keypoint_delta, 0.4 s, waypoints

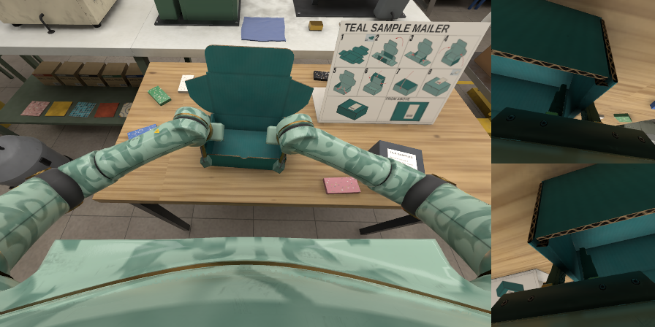R 118 494 358, 4 82 56, -100 -1 9, 26. L -114 499 378, 4 83 55, -100 0 7, 26. Base. Head 0 62. Camera 1388, 0 88 47, 100 0 0

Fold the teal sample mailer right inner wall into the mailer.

R501496494498498503498497503 L498496495502499504502498504 B500500500 E499500
